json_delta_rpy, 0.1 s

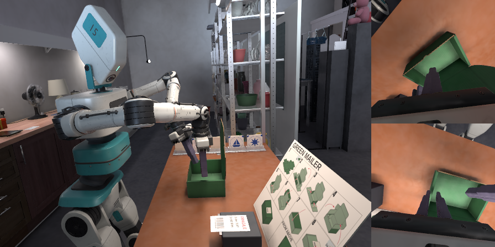R 502 -83 116, 1 5 -100, -14 99 4, 20. L 457 27 124, 36 -9 -93, 48 87 11, 0. Base. Camera 550 -1011 552, -11 97 -23, 99 10 -8

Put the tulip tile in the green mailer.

{"right": {"position": {"x": -1.5, "y": 1.6, "z": 3.8}, "rotation": {"roll": 1.3, "pitch": -0.3, "yaw": 4.0}}, "left": {"position": {"x": 3.4, "y": 20.3, "z": 2.6}, "rotation": {"roll": 0.9, "pitch": 2.0, "yaw": 3.1}, "grip": 0.31}}
